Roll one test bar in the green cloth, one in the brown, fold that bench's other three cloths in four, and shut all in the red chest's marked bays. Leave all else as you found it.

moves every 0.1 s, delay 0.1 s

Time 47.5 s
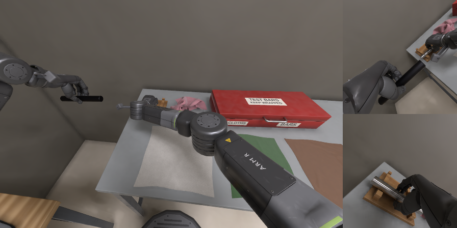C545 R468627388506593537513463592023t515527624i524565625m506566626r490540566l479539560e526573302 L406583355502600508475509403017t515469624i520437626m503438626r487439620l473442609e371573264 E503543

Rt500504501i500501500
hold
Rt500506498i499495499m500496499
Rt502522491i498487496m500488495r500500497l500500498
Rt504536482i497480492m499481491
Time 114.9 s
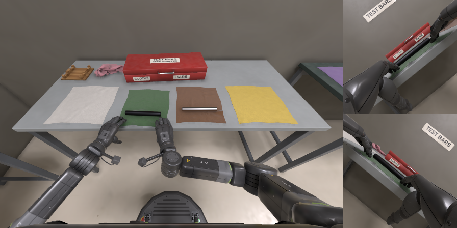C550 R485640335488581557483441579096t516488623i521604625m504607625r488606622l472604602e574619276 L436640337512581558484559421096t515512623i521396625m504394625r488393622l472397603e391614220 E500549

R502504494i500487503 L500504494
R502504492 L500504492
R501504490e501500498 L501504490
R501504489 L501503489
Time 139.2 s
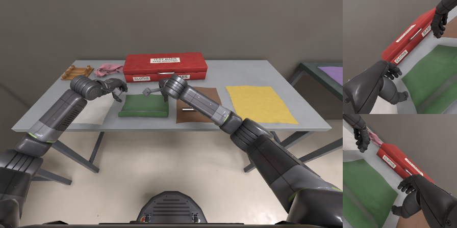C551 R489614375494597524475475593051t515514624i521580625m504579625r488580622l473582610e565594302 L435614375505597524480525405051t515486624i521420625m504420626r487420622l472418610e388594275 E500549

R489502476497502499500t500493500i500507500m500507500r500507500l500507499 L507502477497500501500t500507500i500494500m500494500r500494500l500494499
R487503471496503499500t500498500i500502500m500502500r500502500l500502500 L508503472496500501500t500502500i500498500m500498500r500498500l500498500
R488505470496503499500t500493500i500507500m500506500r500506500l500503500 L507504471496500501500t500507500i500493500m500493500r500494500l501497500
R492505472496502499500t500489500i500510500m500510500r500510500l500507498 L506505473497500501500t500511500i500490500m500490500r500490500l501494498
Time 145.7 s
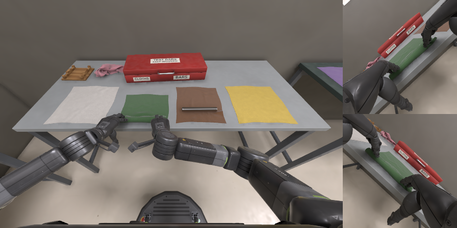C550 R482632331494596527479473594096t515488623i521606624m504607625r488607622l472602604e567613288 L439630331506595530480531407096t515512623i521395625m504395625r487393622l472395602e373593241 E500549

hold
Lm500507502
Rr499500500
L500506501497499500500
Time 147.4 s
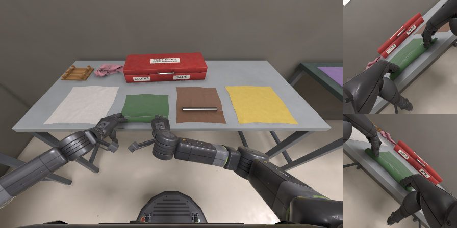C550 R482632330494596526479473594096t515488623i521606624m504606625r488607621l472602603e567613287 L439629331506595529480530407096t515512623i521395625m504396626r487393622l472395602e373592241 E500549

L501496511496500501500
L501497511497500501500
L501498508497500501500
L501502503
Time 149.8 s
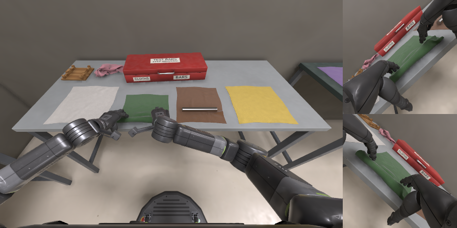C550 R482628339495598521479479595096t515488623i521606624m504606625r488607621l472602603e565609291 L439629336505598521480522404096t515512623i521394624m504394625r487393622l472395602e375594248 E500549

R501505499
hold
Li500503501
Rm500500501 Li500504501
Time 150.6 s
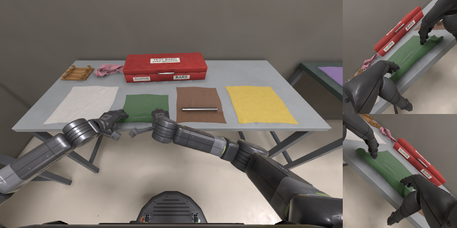C550 R482629339495598520479479596096t515488623i521607624m504606626r488607621l472602603e566609291 L439629336505598521480522404096t515512623i521396624m504394625r487393622l472395602e375594248 E500549

Li499510503
Li499510502
hold
L500502499i500509502
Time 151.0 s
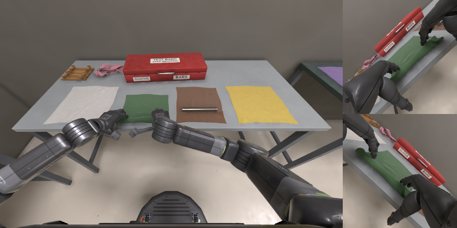C550 R482630339495598520479479596096t515488623i522606624m504606626r488607621l472602603e565609291 L439629337505597522480522405096t515512623i521399625m504394625r487393622l472395602e375594248 E500549

Ri499498501 Li500509502
hold
Rm500500499 Li499508501
hold
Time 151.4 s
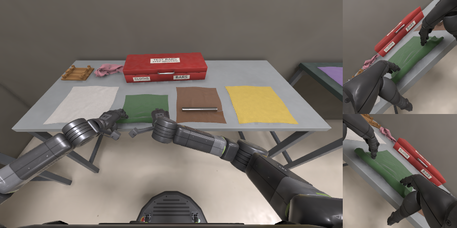C550 R482629339495598520479479596096t515488623i521606624m504606626r488607621l472602603e565609291 L439628337505597522480523405096t515512623i521401626m504394625r487393622l472395602e375594248 E500549

hold
Ri500499500 Li500508502
hold
Li500508502
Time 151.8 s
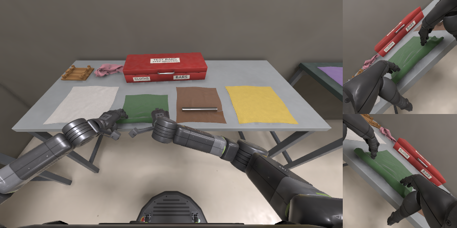C550 R482629339495598520479479596096t515488623i521605624m504606625r488607621l472602603e565609291 L439629337505597522480523405096t515512623i521402626m504394625r487393622l472395602e375594248 E500549

Li500506501
hold
Ri500499500
hold
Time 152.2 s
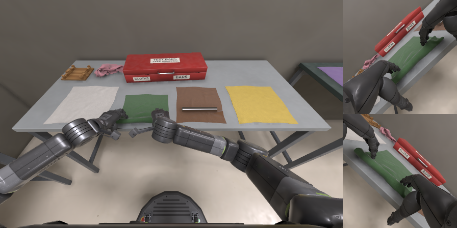C550 R482629339495598520479479596096t515488623i521606624m504606625r488607621l472603603e565609291 L439628337505597522480523405096t515512623i521402626m504394625r487393622l472395602e375594248 E500549

hold
hold
Ri500498501
Ri500496501
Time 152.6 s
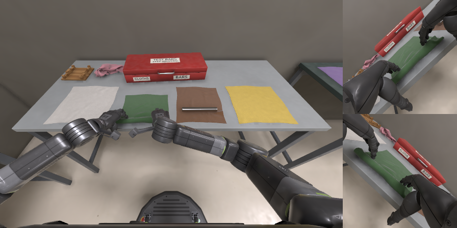C550 R482629339495598520479479596096t515488623i521606624m504606625r488607621l472603603e565609291 L439629337505597522480523405096t515512623i521402626m504394625r487393622l472395602e375594248 E500549

Ri499495502
Ri499494502
Ri499493502
Ri500493502
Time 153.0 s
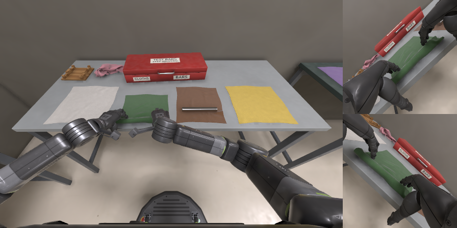C550 R482629339495598520479479596096t515488623i520604625m504606625r488607621l472603603e566609291 L439629337505597522480522405096t515512623i521402626m504394625r487393622l472395602e375594248 E500549

Ri500494501
Ri500495501
hold
Ri500497501
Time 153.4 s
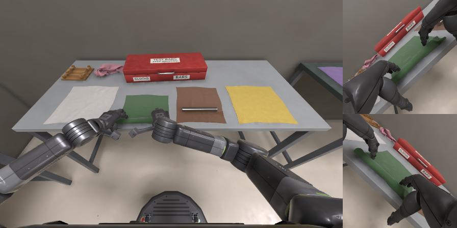C550 R482629339495598520479479596096t515488623i520599626m504606625r488607621l472603603e566609291 L439629337505597522480522405096t515512623i521402626m504394625r487393622l472395602e375594248 E500549

Ri500496501
Li499507501
hold
hold
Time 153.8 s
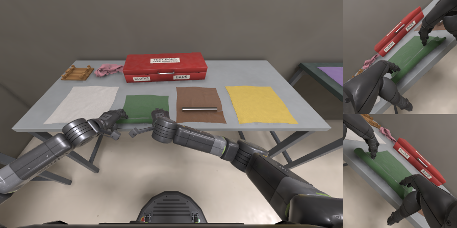C550 R482629339495598520479479596096t515488623i520597626m504606625r488607621l472603603e566609291 L439629337505597522480522405096t515512623i521402626m504394625r487393622l472395602e375594248 E500549

Ri501498500 Li499507502
hold
Li500506501
hold
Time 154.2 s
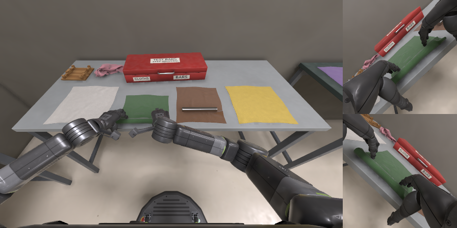C550 R482630339495598520479479596096t515488623i521597626m504606625r488607621l472603603e565609291 L439629337505597522480522405096t515512623i520402626m504394625r487393622l472395602e375594248 E500549

Ri500498501 Li500505501
Ri499498501 Li500504501
hold
L500502499498500501500
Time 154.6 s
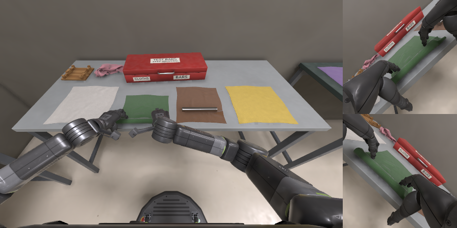C550 R482629339495598520479479596096t515488623i521596627m504606625r488607621l472603603e566609291 L439629336505597522480522405096t515512623i520402626m504394625r487393622l472395602e375594248 E500549

R502500499
R502500500i500499500 L500503500498500501500i500505501
R501501502499501499500 L501504501497500501500
R501501504498501499500i500500499 L501504503i500505501
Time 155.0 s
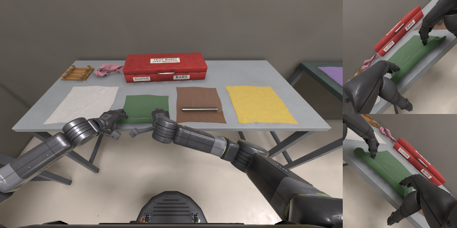C550 R482630339495598520479480596096t515488623i521597627m504606625r488607621l472603603e566609291 L439629337504598520480521404096t515512623i521401626m504394625r487393622l472395602e375594249 E500549

R501500505 L501503504497500501500
R501500505498500500500i500501500 L501503504497500501500
R501500505i500506499 L501502504497500501500i501504501
R501501504499500500500i500508499 L501501504
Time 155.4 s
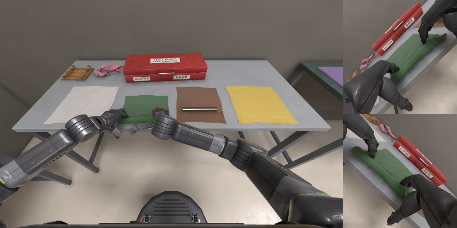C551 R482630341496598517479483596096t515488623i521598626m504606625r488607621l472603603e565608292 L439630338503598517480517404096t515512623i520403626m504394625r487393622l472395602e376595251 E500549

R501501504499500499500i500507498 L501501503
R501501504498500499500 L501501504499500501500i500499500
R501501504498500500500 L501500504498500501500i500492498
R501501503 L501500504498500500500i500490497
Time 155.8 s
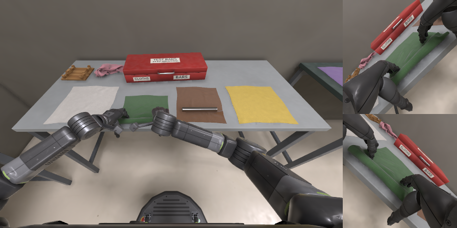C550 R483631343497599515479485597096t515488623i521605624m504606625r488607621l472603603e564607293 L439631340502599515480515403096t515512623i521404627m504394625r487393622l472395602e378596253 E500549

R501500502499500500500 L501501502i500492498
L501500501
hold
hold
hold
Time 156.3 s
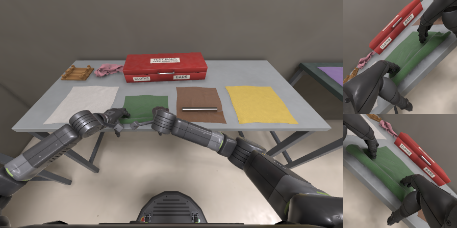C551 R483632343497599513479486597096t515488623i521606624m504606625r488607621l472603603e564607293 L439632341503599513480514403096t515512623i521394624m504394625r487393622l472395602e378596254 E500549

hold
hold
R501499498
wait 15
R501492500 L501493501
R501485502 L501486503
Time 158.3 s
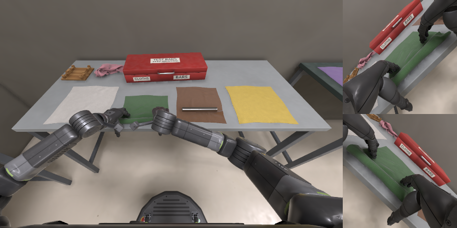C551 R483632343497599513479486597096t515488623i521606624m504606625r488607621l472603603e564607293 L439632341503599513480514403096t515512623i521394624m504394625r487393622l472395602e378596254 E500549

R501479504 L501481505
R502478505500499500500t500502501i500498501m500498500r500497500l500499500 L501481504
R506480508500497500500 L503483500501499500500
R513483512501495500500i500496502m500497501r500497500l500498501 L504486496502498500500
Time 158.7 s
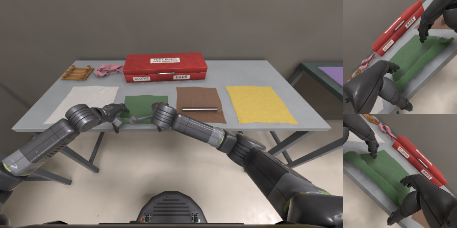C551 R483624345497599513479486597096t515488623i521605624m504606625r488606621l472602603e563604295 L439625343503599513480514403096t515512623i521394624m504394625r487393622l472395602e378595257 E500549

R522485515502491501500t500503501i500495501r500497500e527488505 L508488493504497499500
R530485519502487501500t500510503i500492502m500496501r500495500l499500500 L510489491506497499500e499501496
R535487521502485501500t500505501i500499500m500496500 L513490489507496499500
R537489523503484502500t500503499r500495500l500499501 L513492488507495499500
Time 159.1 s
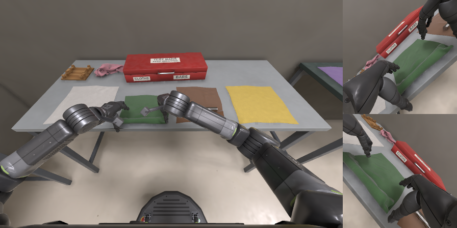C551 R491617352495599515466484593091t515493625i521596627m504602626r488601621l472598606e574599297 L442620341503598519484520403096t515512623i521394624m504394625r487393622l472395602e378595257 E500549

R536492523503483502500t500500499m500496499 L512495488507496499500
R532495522502484502500t500502499i500502498m500496499r500496500l500499501 L511496489506497500500
R529497522502485502500t500502500i500500498m500500499r500499500l499500500 L511498490505497500500
R527500523503485503500t500513501i500501500m500498501r499499500l500499500 L511499491505497500500
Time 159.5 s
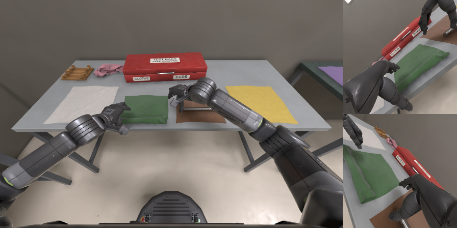C551 R505614362489598516445480581084t515497624i521596627m504597625r488596621l472597606e589593295 L446617336503596529490530405096t515512623i521394624m504394625r487393622l472395602e380599254 E500549

R526502524503484503500t500502500i500503499m500497500r499498500l500499501 L510500490505497500500
R527502526503483503500t500502499i500499499m500494500r500496500l500498501 L510500490505497500500
R527502527503483503500t500498499i500494499l500499500 L511499490505497499500
R525503527503483503500t500502500i501495498m500496500r500496500l500498501 L511499490505497500500
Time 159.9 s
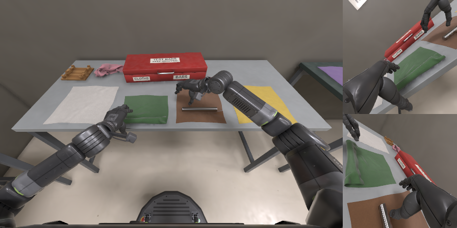C551 R517615373481597517428475564077t515503624i520596627m504593625r487593621l472594608e596588294 L450617333502593537494537407096t515512623i521394624m504394625r487393622l472395602e384604252 E500549

R523503526503483504500t500506501i500503500 L510499491505497500500
R521503524502484503500t501517500i500499501m500495500r500497500l500499500 L509500491504497500500
R518503521502486503500t500501500i500496500m500497500 L507500492503498500500
R515503517502489502500t500498499i500494499m500497500r500497500l500498500 L506499493503499500500
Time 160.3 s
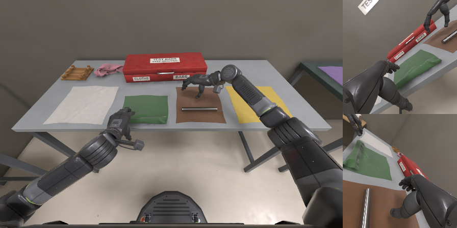C551 R527616384472595514416469544067t515510625i521594626m504589625r487589621l473590609e590586299 L455617329500590544499544410096t515512623i521394624m504394625r487393622l472395602e388610250 E500549

R511502512501492501500t500497499i500504499m500499500 L504499495502499500500
R507500507501495501500t500507500i500503500m500498500 L503499497501499500500
Rt500499500i500495500m500499500
R501499500500499500500
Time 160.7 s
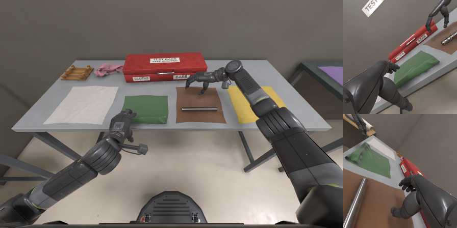C551 R531617390467594512412465532063t515512624i521593626m504586625r487586621l473588609e582582304 L457617327500589546501546411096t515512623i521394624m504394625r487393622l472395602e391612248 E500549

Rt500495500
hold
hold
Lt505497501i500497499
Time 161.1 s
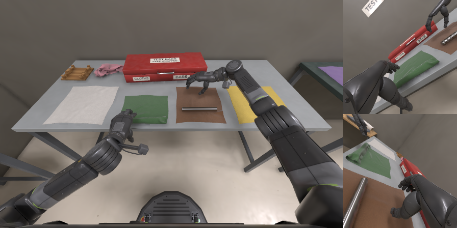C551 R531617390467594511412465531062t515508624i521585626m504585625r487586621l473588609e581581305 L457617327499589546500546411096t515512623i521394624m504394625r487393622l472395602e391613249 E500549

R501499499 Lt532479502i501489495m500492499r500497499
Lt556448490i503476486m500475494r499486494l498496498
Lt552422470i505469477m500465486r497476488l494490493
Lt516413454i504474478m500467481r497475485l490485487
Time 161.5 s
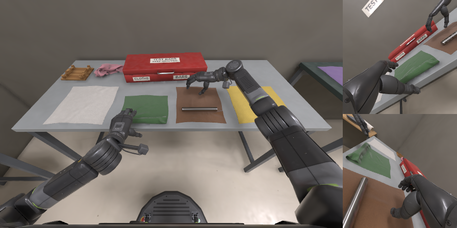C551 R532617390467594511412466531062t515508624i521585626m504585625r487586621l473588609e581581305 L457617327499589546500546411086t562478620i523378617m504375622r486383618l471394601e391613249 E500549

Lt484434461m500483488r497477482l491486486
Lm500491492r498487488
Lt486488493m501495495r499494493
Lt494496498r499498497
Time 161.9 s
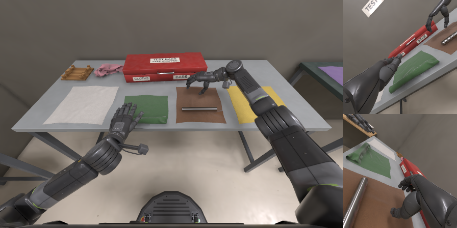C551 R532617390467594511412466531062t515508624i521585626m504585625r487586621l473588609e581581305 L457617327499589546500546411029t559399576i526360602m504349605r483357599l461380589e391613249 E500549

L502503498m500498498l499497496
L503509498t498499500
L506517499501500500500e502503493
L509526500
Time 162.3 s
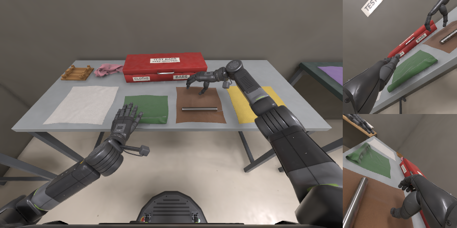C551 R532617390467594511412466531062t515508624i521585626m504585625r487586621l473588609e581581305 L458620327499589546500546411028t555396575i526360602m504346602r482355597l461380588e391613248 E500549

L510531500
L510533499
L509528499
L507521499
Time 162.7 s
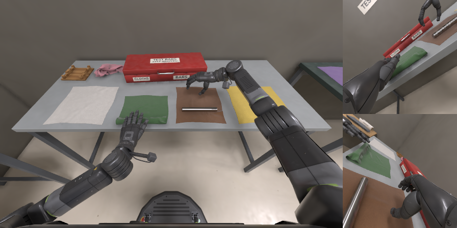C551 R532618390467594511412466531062t515508624i521585626m504585625r487586621l473588609e581581305 L462634328499588547500547412028t555396575i526360602m504346602r482355597l461380588e394617243 E500549

L504513499
L502504499501500499500
hold
hold
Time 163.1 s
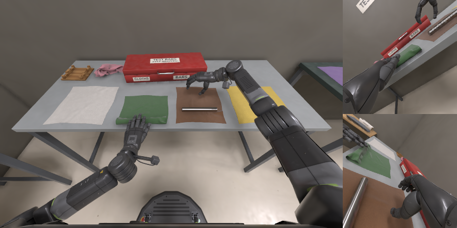C551 R532618390467594511412466531062t515508624i521585626m504585625r487586621l473588609e581581305 L463639327500588547501547412028t555396575i526360602m504346602r482355597l461380588e397619241 E500549

hold
L499501500
L499503501
L500506501
L500507501499500501500e499499503
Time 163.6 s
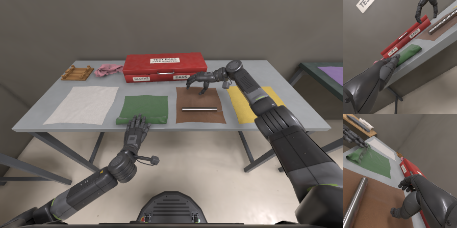C551 R532618390467594511412466531062t515508624i521585626m504585625r487586621l473588609e581581305 L463640328500588548501547412028t555396575i526360602m504346602r482355597l461380588e397619241 E500549

L500506500e498499503
L500505500i501497496
hold
Li501498497
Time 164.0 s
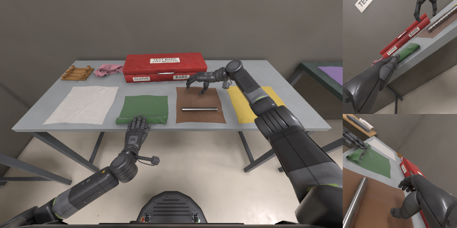C551 R532618390467594511412466531062t515508624i521585626m504585625r487586621l473588609e581581305 L463642329499588547500547412030t555396575i526357598m504346602r482355597l461380588e396619241 E500549

L500501501i501499498
L500501502i501499497
L500501504i501499497
L500500506i501500498
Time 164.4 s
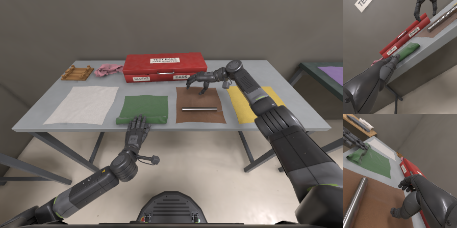C551 R532617390467594511412466531062t515508624i521585626m504585625r487586621l473588609e581581305 L463643329499588547500547412030t555396575i527356597m504346602r482355597l461379588e397619241 E500549

L500500509i501498495
L500500510i501498496
L500500510i501499495
L501500511i501498494
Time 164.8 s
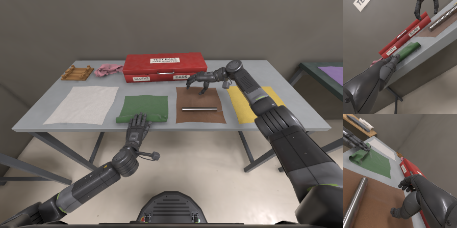C551 R532618390467594511412466531062t515508624i521585626m504585625r487586621l473588609e581581305 L463643333499588547500547412031t555396575i527355596m504346602r482355597l461379587e398619244 E500549

L500500511i500500499l499498497
L500500510i499502503l499498496
R500499499 L500500509i499504506l500499498
L500500508i499502503l500497495
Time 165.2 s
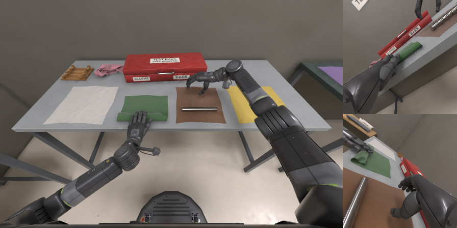C551 R532618390467594511412466531062t515508624i521585626m504585625r487586621l473588609e581581305 L463643338499588547500547412030t555396575i527356595m504346602r482355597l460378587e399619247 E500549

L500500505i500501502l500497494
L500499503i500499500l500499497
Ll500499496
L500499500l500498495
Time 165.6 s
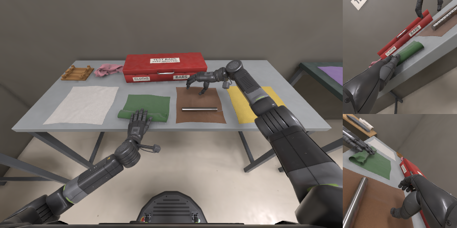C551 R532618390467594511412466531062t515508624i521585626m504585625r487586621l473588609e581581305 L463643340499588547500547412030t555396575i527356596m504346602r482355597l460376585e400620249 E500549

Ll499498495
Ll500501502
Lt500499500l500503505
hold
